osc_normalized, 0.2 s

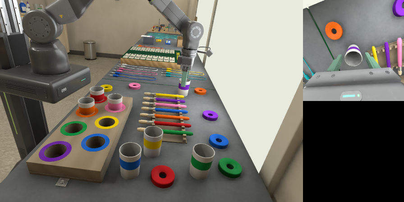R 615 215 69, 0 0 -100, 0 -100 0, 72. Camera 693 -635 382, -23 86 -46, 95 30 7

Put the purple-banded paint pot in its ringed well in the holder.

[0.000, 0.001, -0.012, 0.000, 0.000, 0.000, -0.30]
